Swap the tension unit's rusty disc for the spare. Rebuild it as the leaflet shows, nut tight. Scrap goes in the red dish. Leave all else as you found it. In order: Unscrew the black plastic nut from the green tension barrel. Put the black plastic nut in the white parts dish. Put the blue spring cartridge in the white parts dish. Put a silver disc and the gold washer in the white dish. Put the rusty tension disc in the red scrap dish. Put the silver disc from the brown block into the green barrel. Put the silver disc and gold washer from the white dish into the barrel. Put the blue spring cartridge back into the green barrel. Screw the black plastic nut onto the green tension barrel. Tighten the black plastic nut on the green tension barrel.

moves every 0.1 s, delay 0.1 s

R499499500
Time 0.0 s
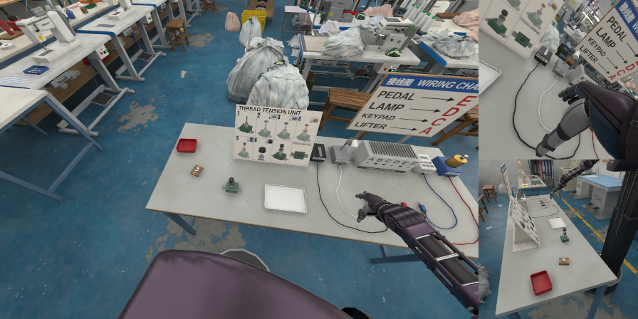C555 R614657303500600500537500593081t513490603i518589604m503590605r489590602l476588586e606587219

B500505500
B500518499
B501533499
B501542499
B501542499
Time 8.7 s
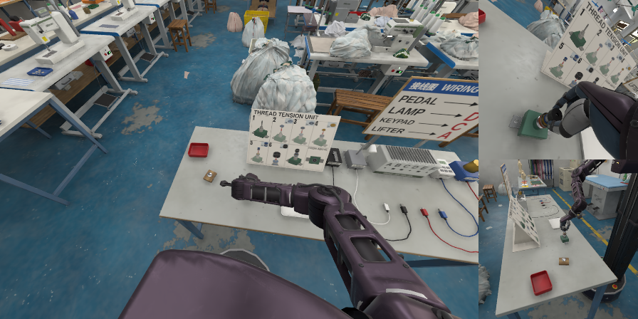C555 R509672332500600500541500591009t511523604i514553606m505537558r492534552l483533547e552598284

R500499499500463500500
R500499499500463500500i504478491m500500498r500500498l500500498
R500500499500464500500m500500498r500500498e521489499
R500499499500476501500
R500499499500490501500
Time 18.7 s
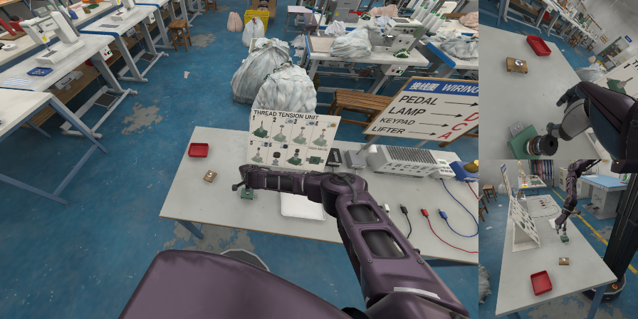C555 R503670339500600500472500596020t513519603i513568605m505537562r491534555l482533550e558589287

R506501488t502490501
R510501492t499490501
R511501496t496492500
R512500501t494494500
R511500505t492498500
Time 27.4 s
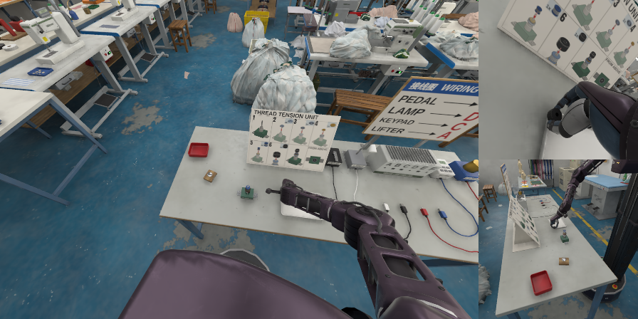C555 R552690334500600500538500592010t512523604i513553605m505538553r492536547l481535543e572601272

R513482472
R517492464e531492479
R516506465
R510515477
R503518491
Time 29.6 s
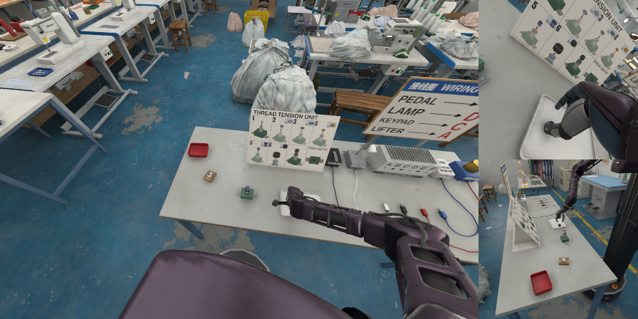C555 R554680320500600501531500595017t513518604i513560605m505536558r492535550l481534545e587594265

R453483512500483500500r500500502l500500501e485492523
R454484511500483500500m500500501l501500501e483492523
R454484511500483501500r500499502l501499502e481491523
R453485511500483501500l500500501e479491522
R454487512500483500500l500500501e476492522
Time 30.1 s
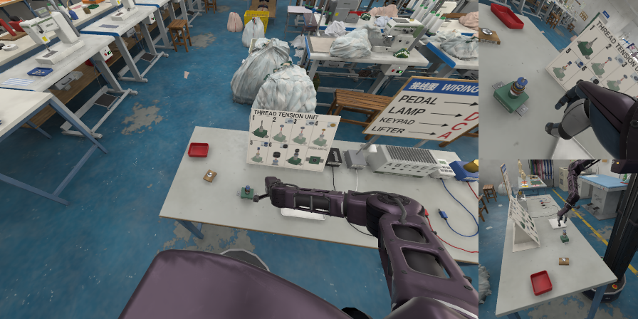C555 R527669327500600500497500600017t513518604i513560605m505537562r492534554l482533549e579589277

R459496511500485500500l500500501e475496518
R467506508500488500500
R482514504500493500500
R494518501
R499516499
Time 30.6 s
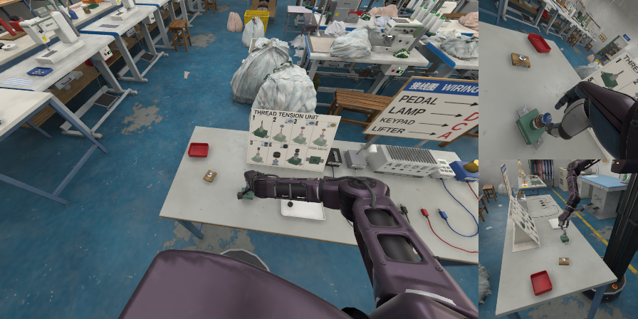C555 R509670332500600500473500596017t513519604i513560605m505537562r492533555l482533550e567589284

R499511499
R499507499
hold
hold
hold
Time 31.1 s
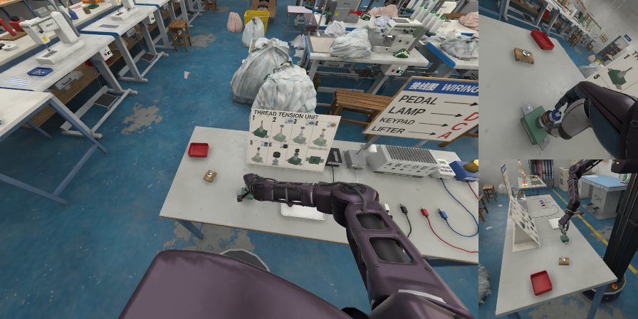C555 R508675332500600500473500596017t513519604i513560605m505537562r492533555l482533550e564593283

Rt500505500i500495500
hold
R500499500i500495500
Rt500504500i500495500
Rt500504500i500495500
Rt500504500i500495500
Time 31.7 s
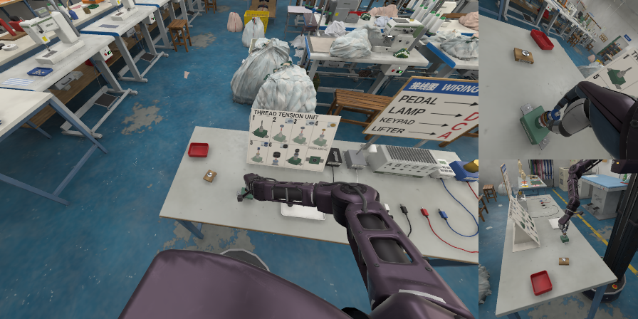C555 R509675332500600500473500596009t513524604i513554606m505537562r492533555l482533550e564593283

Rt500501500i500498500
Rt500506498i501493497r500500499l500500499
Rt501513496i502487495m500500497r500500498l500500498
Rt502517494i503484493r500500497l501500498
Ri503485494l501500498
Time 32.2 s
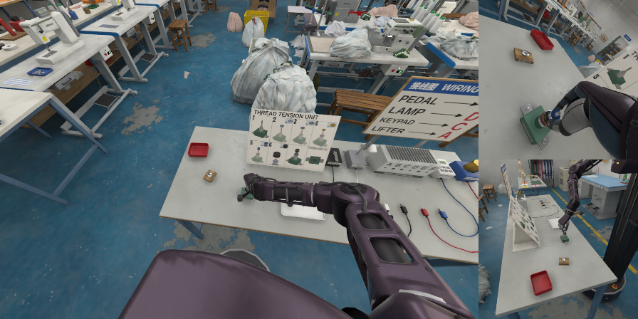C555 R509675332500600500473500596005t513526604i513550605m505537560r492533554l482533549e564593283

R499494499m500500497r500500498l501500498
R499487499t501516495r500500498
R499481500m500500497r500500498l500500498e506486506
R501478499500501500500e508484506
R513481497500505500500t502516495m500500498r500500498l500500498
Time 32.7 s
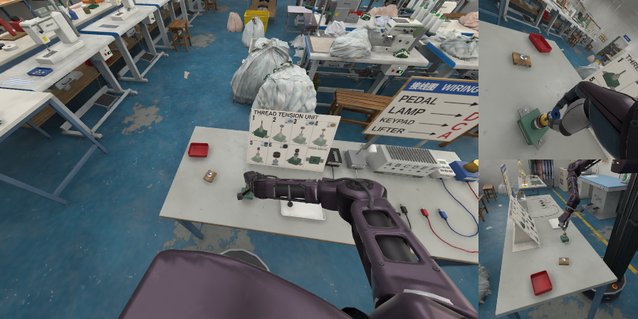C555 R509669332500600500473500596005t512526604i514550605m506537556r492533551l482533546e566590284

R527487494500510500500
R538499491500513500500t503516495m500500498r500501498l500501498
R544510489500516500500e524505481
R545515489500517500500
R546516489500517499500t503516495m500501499r499501499l500501499
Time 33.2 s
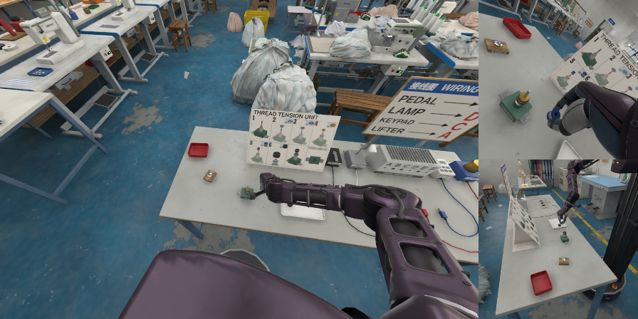C555 R527667328500600500495500600005t513526604i515550605m506537554r492534548l482534544e578588279

R546516490500517499500
R546516490500517500500e516506480
R546517489500517500500e514504481
R545517490500516500500r500501499e512505481
R544519490500516500500e509507482
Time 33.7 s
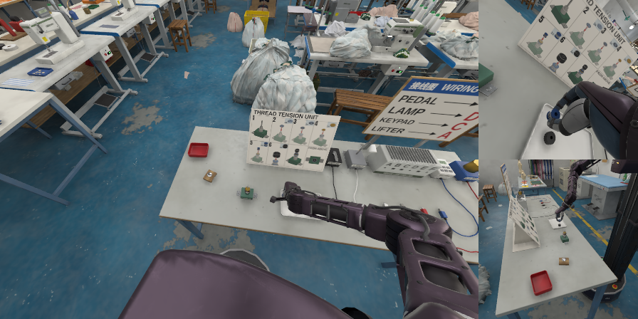C555 R552677323500600500527500596005t513526604i515550605m506538553r491535547l482535543e588591267

R541521491500515499500e505508485
R530524492500511499500e498511490
R519526495500507500500
R508521498500504500500
R501515500
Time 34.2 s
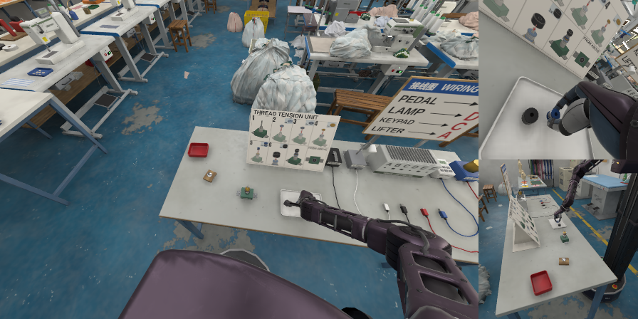C555 R570689319499600500546500589005t513526604i515550605m506538553r491536547l482535543e589597260

R498508500500500499500
Rt503516495i501485495r500501500
R499501499
hold
Rt503515495
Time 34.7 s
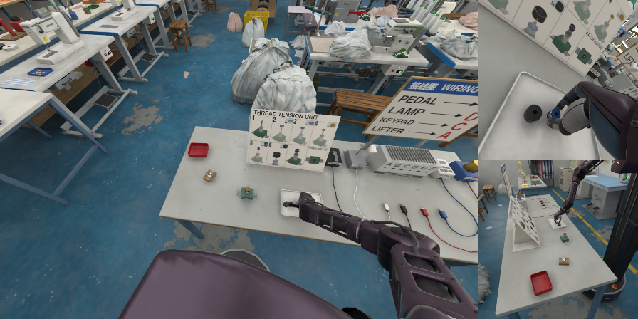C555 R570692319500600500547500588005t514527604i513551605m506538553r492536547l482535543e586599260

Rt502513496i502488496
Rt501502500i500501501m500500501
Rt500485502i499520502m500500502r500500501l500500501
Rt499470501i499529501m500500505r500498505l500500502
R499501500t499466498i499534497m500499507r500499505l501498505
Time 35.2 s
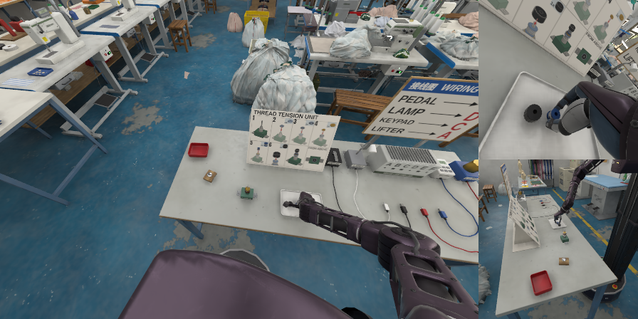C555 R570692319500600500547500588015t514519606i513557607m506538554r492536548l482535543e586599260

Rt499477497i501525496m500500505r500499504l501498506
Rt499487497i501513497m500500504
Ri501506498m500500503r500500502l500499502
Rt500498499l500500501
R499498500t500506501i500494501r500499503
